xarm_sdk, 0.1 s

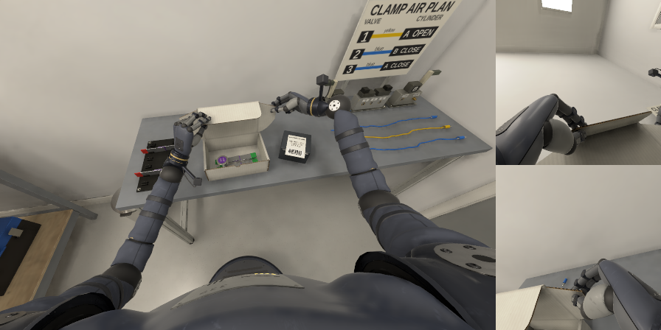R 650 -172 1045, 8 88 -47, 100 -9 0, 0, tips 14 43 122, 22 54 124, 3 56 124, -10 43 56, -22 42 51. L 583 75 1071, 76 -64 6, 8 0 -100, 0, tips 15 -40 123, 23 -52 126, 5 -55 126, -10 -43 56, -22 -42 50. Camera 122 -10 1435, 58 -7 -81, -12 -99 0
right.set_servo_cartesian([649.5, -172.1, 1045.3, 179.8, -62.2, 84.9])
right.set_gripper_position(0)
right.move_thumb(14.3, 42.8, 121.9)
right.move_index(21.6, 54.2, 123.8)
right.move_middle(3.4, 55.6, 123.6)
right.move_ring(-10.1, 43.0, 55.7)
right.move_little(-22.0, 41.9, 51.0)
left.set_servo_cartesian([583.3, 74.9, 1071.3, -86.3, 3.1, -130.0])
left.set_gripper_position(0)
left.move_thumb(15.2, -40.0, 123.4)
left.move_index(23.5, -52.3, 125.8)
left.move_middle(4.8, -54.5, 125.7)
left.move_ring(-10.0, -42.9, 55.7)
left.move_little(-21.7, -41.9, 50.5)

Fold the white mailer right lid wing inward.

right.set_servo_cartesian([650.0, -172.9, 1044.5, 180.1, -62.0, 84.6])
right.move_thumb(20.3, 70.9, 106.7)
right.move_index(20.0, 39.9, 117.4)
right.move_middle(5.1, 39.7, 114.2)
right.move_ring(-10.2, 43.2, 55.3)
right.move_little(-21.6, 42.0, 51.1)
left.set_servo_cartesian([581.0, 79.2, 1072.4, -89.0, 0.8, -130.1])
left.set_gripper_position(2)
left.move_thumb(16.1, -39.0, 123.4)
left.move_index(24.5, -55.3, 125.8)
left.move_middle(4.9, -54.9, 125.5)
left.move_ring(-10.1, -43.1, 55.5)
left.move_little(-21.3, -41.9, 50.4)
